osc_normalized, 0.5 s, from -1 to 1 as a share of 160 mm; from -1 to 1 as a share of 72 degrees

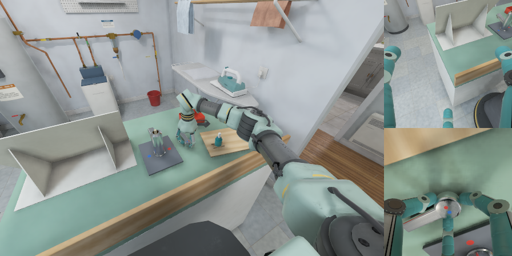R 616 -250 18, 0 0 -100, -55 83 -1, 39, tips 0 -28 146, 23 14 146, -24 14 147. L 212 502 330, 82 -26 -51, -4 -92 40, 142, tips 0 82 147, 71 -41 147, -71 -41 147. Base. Head -25 39. Camera 104 -35 555, 71 -33 -63, -42 -91 0

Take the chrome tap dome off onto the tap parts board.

[-0.003, 0.010, 0.352, 0.005, -0.001, -0.076, 0.10, 0.000, -0.085, 0.003, 0.073, 0.034, 0.003, -0.074, 0.041, -0.002, 0.000, 0.000, 0.000, 0.000, 0.000, 0.000, -1.00, 0.000, 0.000, 0.000, 0.000, 0.000, 0.000, 0.000, 0.000, 0.000, 0.000, 0.000, 0.000, 0.000, 0.000]
